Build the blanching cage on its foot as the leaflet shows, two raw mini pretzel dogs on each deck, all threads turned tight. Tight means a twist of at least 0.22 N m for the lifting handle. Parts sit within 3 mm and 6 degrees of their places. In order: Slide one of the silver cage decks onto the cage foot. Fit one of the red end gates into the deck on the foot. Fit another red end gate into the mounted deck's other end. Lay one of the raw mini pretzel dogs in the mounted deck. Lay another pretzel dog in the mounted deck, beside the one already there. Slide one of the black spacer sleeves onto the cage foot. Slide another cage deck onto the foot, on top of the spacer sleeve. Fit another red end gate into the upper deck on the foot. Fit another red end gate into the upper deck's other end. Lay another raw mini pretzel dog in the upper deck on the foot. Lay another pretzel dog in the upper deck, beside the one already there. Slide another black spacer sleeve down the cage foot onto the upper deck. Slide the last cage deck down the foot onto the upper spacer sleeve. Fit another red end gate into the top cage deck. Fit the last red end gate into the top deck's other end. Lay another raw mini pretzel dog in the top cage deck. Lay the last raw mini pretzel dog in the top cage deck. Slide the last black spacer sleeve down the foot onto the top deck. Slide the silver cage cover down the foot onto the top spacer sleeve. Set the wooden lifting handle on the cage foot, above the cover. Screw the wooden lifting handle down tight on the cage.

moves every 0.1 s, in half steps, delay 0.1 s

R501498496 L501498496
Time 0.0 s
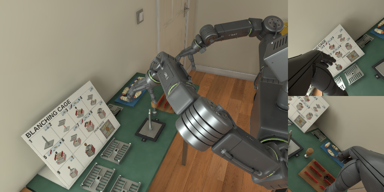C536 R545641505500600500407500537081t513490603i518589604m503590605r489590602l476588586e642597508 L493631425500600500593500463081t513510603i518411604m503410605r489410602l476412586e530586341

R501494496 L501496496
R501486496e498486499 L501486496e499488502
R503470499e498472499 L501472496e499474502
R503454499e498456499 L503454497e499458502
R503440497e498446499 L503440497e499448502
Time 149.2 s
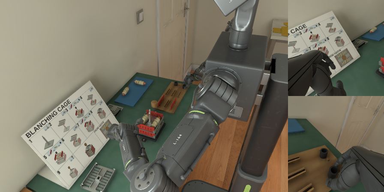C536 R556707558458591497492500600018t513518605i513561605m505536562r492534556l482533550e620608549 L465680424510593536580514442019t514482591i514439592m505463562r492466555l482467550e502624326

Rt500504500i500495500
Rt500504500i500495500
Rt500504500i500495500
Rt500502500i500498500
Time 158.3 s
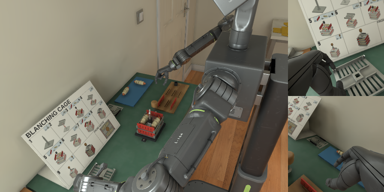C536 R514680529479593470404486526019t513517605i513562606m505537562r492534555l482533550e610607552 L436700379516591540593500464019t514482591i514439592m505463562r492466555l482467550e504619323

R501500498
hold
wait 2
L515522532
L525544561
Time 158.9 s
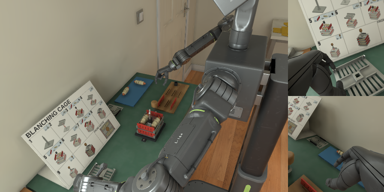C536 R514680529479593471404486526019t513517605i513562606m505537562r492534555l482533550e610607552 L436700379516591540593500464019t514482591i514439592m505463562r492466555l482467550e504619323

L530558575
L525556567499498502500e469524536
L517550543
L510542522
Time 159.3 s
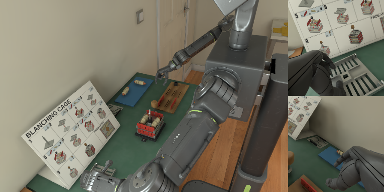C536 R514680529479593471404486526019t513517605i513562606m505537562r492534555l482533550e610607552 L439708389516591539593500464019t514482591i514439592m505463562r492466555l482467550e501624327

L506530506
hold
L503506499
hold
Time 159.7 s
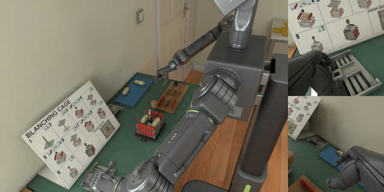C536 R514680529479593470404486526019t513517605i513562606m505537562r492534555l482533550e610607552 L440713392515591540593500464019t514482591i514439592m505463562r492466555l482467550e500626329

hold
Lt500497500i500503500
Lt500495500i500505500
Li500505500
Li500505500
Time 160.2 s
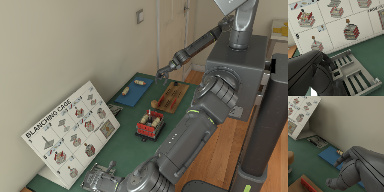C536 R514680529479593470404486526019t513517605i513562606m505537562r492534555l482533550e610607552 L440713391515591539593500464015t514480590i514442591m505463562r492466555l482467550e499627329

Lt500498500i501505500
Lt500498500i501505500
Lt499500499i500502499
Lt500497499i501504498m500500498r500500499l500500499
Lt500493497i501507496m500500497r500500497l501500498
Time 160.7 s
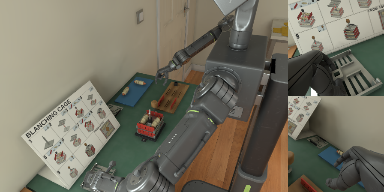C536 R514680529479593470404486526019t513517605i513562606m505537562r492534555l482533550e610607552 L440713392515591539593500464011t514478590i515446592m505463562r492466555l482467550e499627329

hold
L504498501t500492497i501509496m500500497l501500498
L507484504r500500498l500500498
L513468511m500500497r500500498l500500498
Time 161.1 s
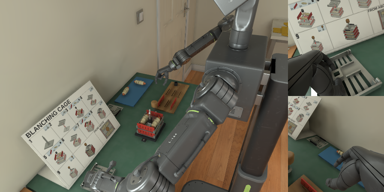C536 R514680529479593470404486526019t513517605i513562606m505537562r492534555l482533550e610607552 L440713392515591539593500464009t514477590i515446591m505463558r492466553l483467547e499627329

L526458525501502498500t500494498i501508497r500500498l500500498
R503498499 L538456538t500496499i501506498m500500497r500500498
L546458546t500497499i501505498r500500498l500499498
L554456555t500495498i501506497m500500498r500500498
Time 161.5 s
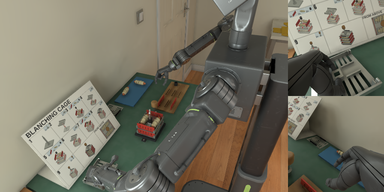C536 R514680529479593470404486526019t513517605i513562606m505537562r492534555l482533550e610607552 L444708395516591539593499463009t514477591i515446592m505463555r492466550l482467545e499623328

L566448570499502502500i501507496m500499498
L578438584t501493497i502508496r499499498l500499499
L586430593501504503500i502509496
L589428596502504501500t501492497
